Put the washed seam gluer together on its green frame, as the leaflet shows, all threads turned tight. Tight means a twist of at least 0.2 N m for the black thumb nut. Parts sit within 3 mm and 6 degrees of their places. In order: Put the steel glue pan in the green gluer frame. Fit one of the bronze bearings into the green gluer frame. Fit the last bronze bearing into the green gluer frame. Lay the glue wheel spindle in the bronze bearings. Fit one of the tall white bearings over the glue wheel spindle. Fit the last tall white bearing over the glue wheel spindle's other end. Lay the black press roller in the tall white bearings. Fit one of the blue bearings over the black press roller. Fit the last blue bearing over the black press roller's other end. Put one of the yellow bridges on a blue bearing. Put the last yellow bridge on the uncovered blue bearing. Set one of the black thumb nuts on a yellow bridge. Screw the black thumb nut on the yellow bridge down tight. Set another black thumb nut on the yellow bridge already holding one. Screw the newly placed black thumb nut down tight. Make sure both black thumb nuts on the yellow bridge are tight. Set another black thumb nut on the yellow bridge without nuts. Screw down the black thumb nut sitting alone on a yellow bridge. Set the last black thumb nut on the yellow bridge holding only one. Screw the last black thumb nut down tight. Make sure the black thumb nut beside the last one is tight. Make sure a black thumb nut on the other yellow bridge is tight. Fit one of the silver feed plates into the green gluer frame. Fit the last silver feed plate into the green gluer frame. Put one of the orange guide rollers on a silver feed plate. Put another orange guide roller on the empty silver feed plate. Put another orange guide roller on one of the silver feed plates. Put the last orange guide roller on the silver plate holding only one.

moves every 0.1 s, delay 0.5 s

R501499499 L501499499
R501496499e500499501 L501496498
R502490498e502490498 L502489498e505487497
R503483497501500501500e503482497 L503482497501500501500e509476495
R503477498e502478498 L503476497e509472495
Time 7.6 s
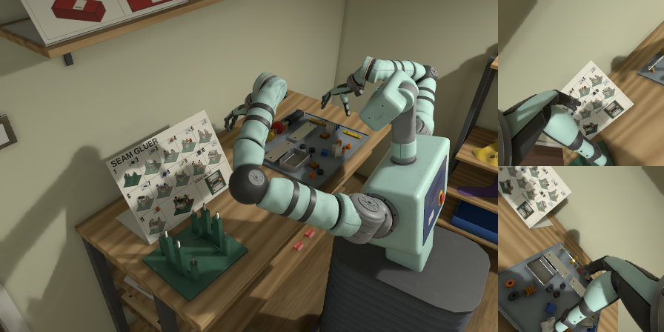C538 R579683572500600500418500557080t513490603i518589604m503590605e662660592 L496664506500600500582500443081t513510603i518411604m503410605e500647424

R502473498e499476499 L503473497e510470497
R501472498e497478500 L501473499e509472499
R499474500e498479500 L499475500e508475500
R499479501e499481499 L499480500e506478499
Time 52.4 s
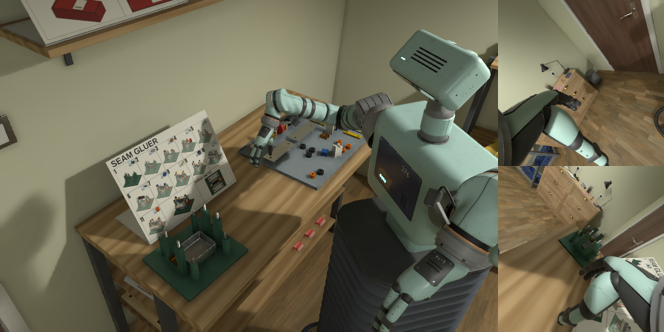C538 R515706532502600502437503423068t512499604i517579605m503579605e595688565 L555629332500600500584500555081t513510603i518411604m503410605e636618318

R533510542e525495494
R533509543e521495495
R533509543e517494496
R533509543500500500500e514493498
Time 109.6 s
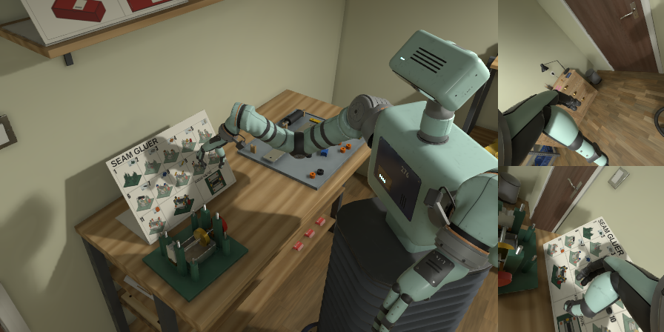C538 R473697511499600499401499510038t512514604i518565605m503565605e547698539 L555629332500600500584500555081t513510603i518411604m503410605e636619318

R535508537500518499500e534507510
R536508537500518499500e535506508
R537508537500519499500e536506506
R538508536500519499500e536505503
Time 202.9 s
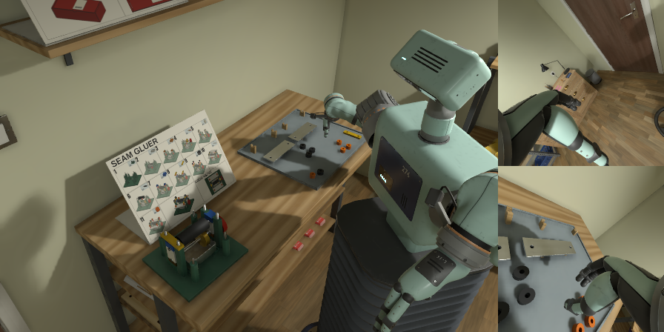C538 R584726604500600500522500598033t513516605i518563605m503562605e640692538 L556629332500600500584500555081t513510603i518411604m503410605e636619318

R528508521501512500500e498495508
R521509515501509500500
R512510508500505499500
R503510503500502499500
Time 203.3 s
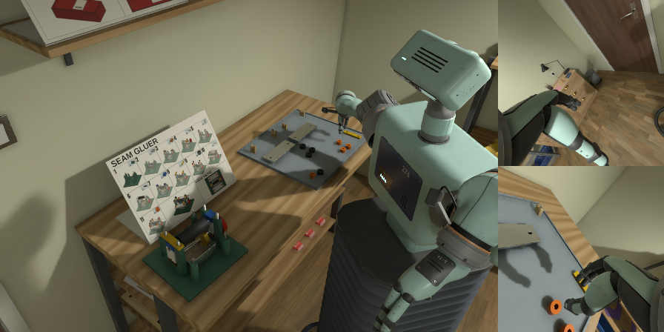C538 R603730616500600500546501589033t513516605i518563605m503562605e641691539 L556629332500600500584500555081t513510603i518411604m503410605e636619318

R499506500
R499501500
hold
hold
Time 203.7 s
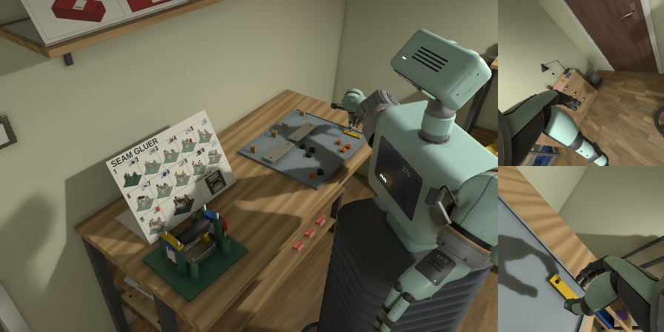C538 R615735625499600500561501579033t513516605i518563605m503562605e640689542 L556629332500600500584500555081t513510603i518411604m503410605e636619318

hold
hold
R498499499
hold
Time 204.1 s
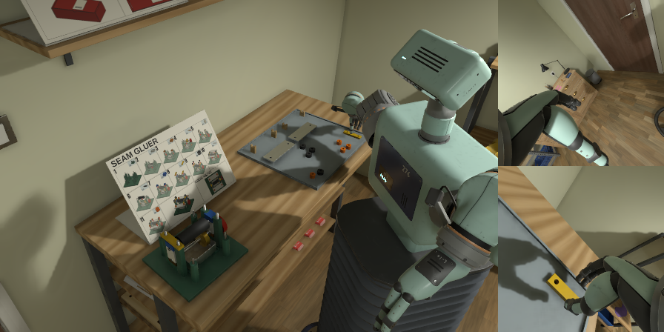C538 R616737625500600500562500579033t513516605i518563605m503562605e639690542 L556629332500600500584500555081t513510603i518411604m503410605e636619318

R498499499
hold
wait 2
R500504500
R499508501500501500500
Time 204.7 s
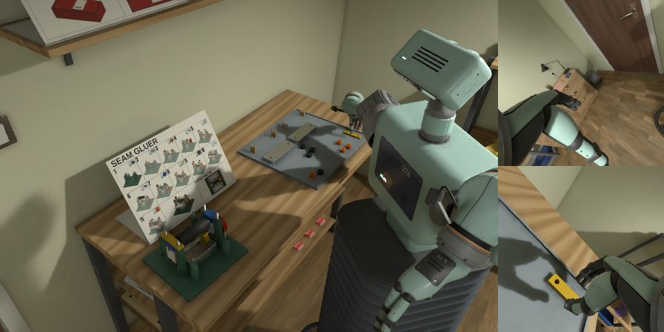C538 R615737625500600500562500579033t513516605i518563605m503562605e639690542 L556629332500600500584500555081t513510603i518411604m503410605e636619318

R499509501
R499508500
hold
hold
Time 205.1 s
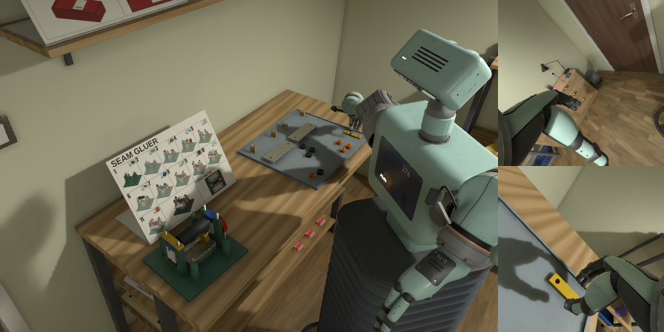C538 R615738625500600500562500579033t513516605i518563605m503562605e639690542 L556629332500600500584500555081t513510603i518411604m503410605e636619318

hold
R500500500
R500501500
R499502500
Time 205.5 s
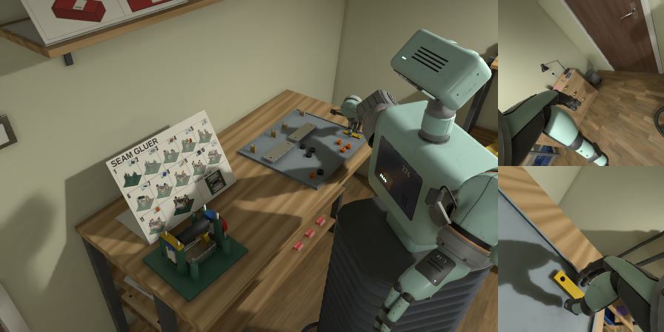C538 R615742625500600500562500578033t513516605i518563605m503562605e637692542 L556629332500600500584500555081t513510603i518411604m503410605e636619318

R499502500
R499502500
R499502500
R499503500
hold
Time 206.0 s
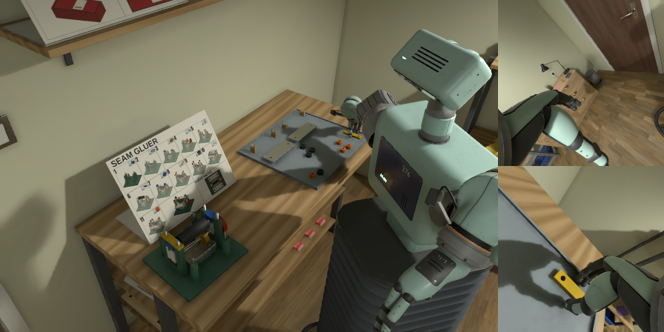C538 R615742625500600500562500578033t513516605i518563605m503562605e637692541 L556629332500600500584500555081t513510603i518411604m503410605e636619318

R499500501
hold
Rm500501500
Rt500500499m500501500
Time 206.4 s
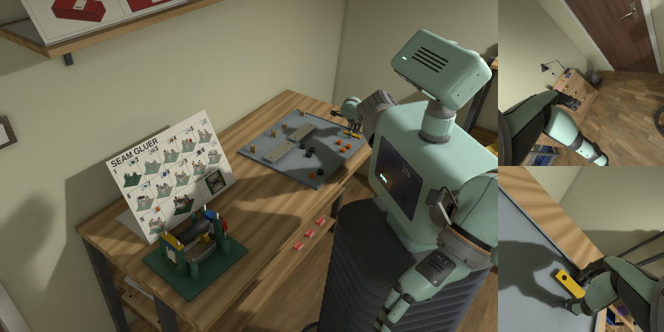C538 R615743625500600500562500578033t513516605i518563605m503562605e637692542 L556629332500600500584500555081t513510603i518411604m503410605e636619318

R500500499
hold
hold
hold
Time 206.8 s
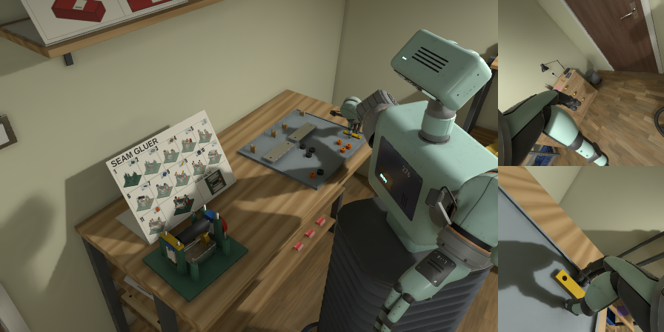C538 R615743625500600500562500578034t512516605i518563605m503563605e637692542 L556629332500600500584500555081t513510603i518411604m503410605e636619318

Rt500502501i500498500m500498500
Rt500504501i500495500m500495500
hold
Rt500505500i500495500m500495500
Rt500506500i500495500m500495500
Rt500506500i500495500m500495500
Rt500506500i500495500m500495500
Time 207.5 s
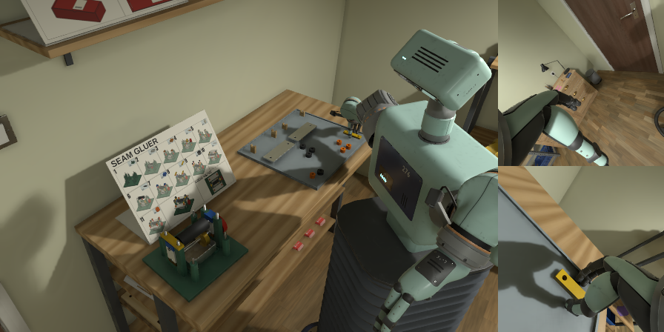C538 R615743625500600500562500578031t512517605i518561605m504561605e637692541 L556629332500600500584500555081t513510603i518411604m503410605e636619318

Rt500507499i500495500m500495500
Rt500508499i500495500m500495500
Rt500506499i500498500m500499500
Rt501512497i499495498m500498499
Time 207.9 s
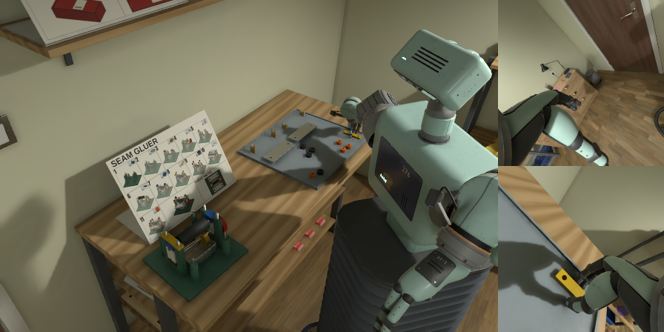C538 R615743625500600500562500578023t512520605i518556605m504555605e637692541 L556629332500600500584500555081t513510603i518411604m503410605e636619318

Rt502519494i499491496m500496497
Rt502521493i499489496m500495497
Ri499488496m500493497
hold
hold
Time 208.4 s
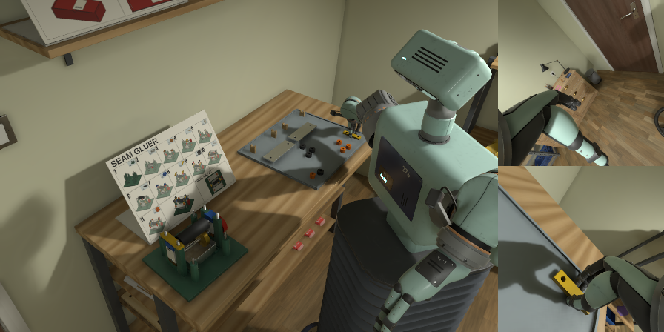C538 R615743625500600500562500578016t513523605i518551605m503551606e637692541 L556629332500600500584500555081t513510603i518411604m503410605e636619318

R500492500
R499483500
R495473498500498500500
R488467493500495500500
R477472485500489500500
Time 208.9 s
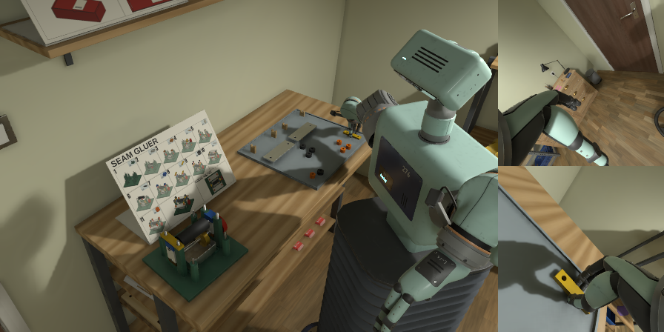C538 R615743625500600500562500578014t513524605i517551605m503551605e637692541 L556629332500600500584500555081t513510603i518411604m503410605e636619318

R465481478500484500500
R460486475500482500500
R459489475500482500500e503499497
R459489476500482500500
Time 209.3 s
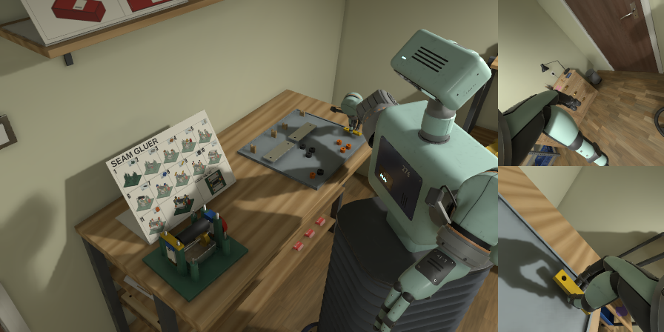C538 R614736625500600500561500579014t513524605i517552606m503551605e639691542 L556629333500600500584500555081t513510603i518411604m503410605e636619318

R459489476499481500500t501519494i500487495
R459489475499481501500
R459489475499482501500
R459490475499482500500
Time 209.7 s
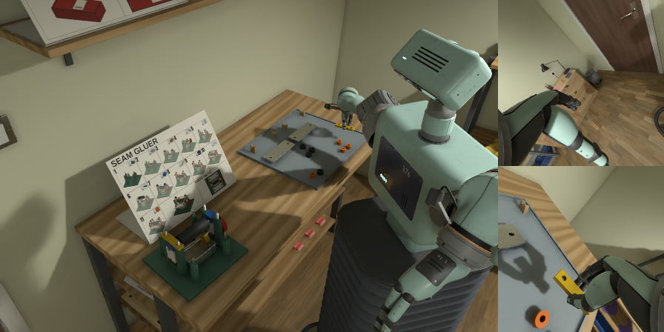C538 R599726615500600501540499592014t513524605i517552606m503551605e641690539 L556629332500600500584500555081t513510603i518411604m503410605e636619318

R459490475500481500500
R459489475500481501500
R460489475499482500500
R460489476499482500500
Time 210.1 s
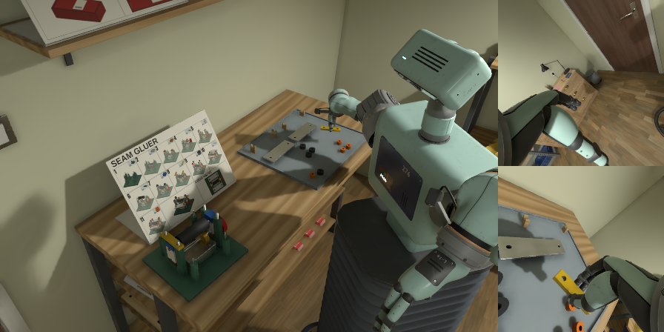C538 R581722604500600501513499599014t512524605i517551605m503551605e640691540 L556629332500600500584500555081t513510603i518411604m503410605e636618318

R459489476499481501500
R459489475500481501500
R460489475500482500500
R460488475499482500500
